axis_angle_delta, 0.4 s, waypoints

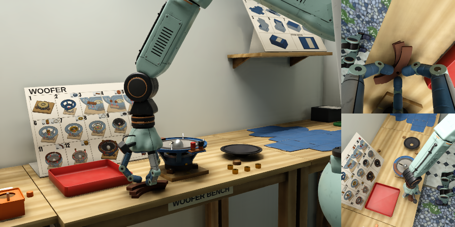R 403 305 21, 0 0 -100, 100 -6 0, 18, tips 0 -19 133, 14 8 130, -15 8 133. Base. Camera -349 746 321, 81 -57 -14, -58 -82 -3

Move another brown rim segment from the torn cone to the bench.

position: 0.0 0.1 0.3; rotation: 0.01 -0.01 1.00 3.0; gripper: 0.4; thumb: 0.0 0.4 -0.2; index: 0.0 0.0 0.0; middle: 0.3 -0.4 -0.2
base: 0.0 0.0 0.0
